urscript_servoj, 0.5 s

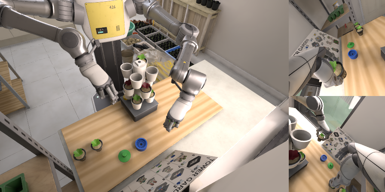R joints 106 66 -104 119 70 -44 63, 657 -141 313, 0 0 -100, 91 42 0, 74, tips 11 6 134, 26 96 136, 7 96 136, -11 44 71. L joints 72 37 -62 68 88 -55 -16, 807 110 165, 0 1 -100, -56 83 0, 39, tips 14 -22 134, 25 -77 135, 7 -77 135, -11 -44 64. Torso joints 700. Camera 1094 -166 795, -59 27 -76, 38 92 3
servoj([1.8579, 1.1535, -1.8091, 2.0831, 1.2198, -0.7713, 1.0980]) # right
rq_move(73) # right
set_thumb([0.011, 0.006, 0.134]) # right
set_index([0.026, 0.096, 0.136]) # right
set_middle([0.007, 0.096, 0.136]) # right
set_ring([-0.011, 0.044, 0.071]) # right
servoj([1.2653, 0.6509, -1.0853, 1.1933, 1.5360, -0.9653, -0.2782]) # left
rq_move(159) # left
set_thumb([0.014, -0.022, 0.134]) # left
set_index([0.025, -0.077, 0.135]) # left
set_middle([0.007, -0.077, 0.135]) # left
set_ring([-0.011, -0.044, 0.064]) # left
set_torso([0.700])

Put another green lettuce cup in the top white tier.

servoj([1.6815, 1.1497, -1.8776, 1.9219, 1.0355, -0.6718, 1.1703]) # right
rq_move(72) # right
servoj([1.3870, 0.8138, -1.0706, 1.4674, 1.5418, -1.0738, 0.0049]) # left
rq_move(195) # left
set_thumb([0.014, -0.032, 0.133]) # left
set_index([0.025, -0.071, 0.134]) # left
set_middle([0.007, -0.071, 0.133]) # left
set_ring([-0.011, -0.047, 0.061]) # left
set_torso([0.698])
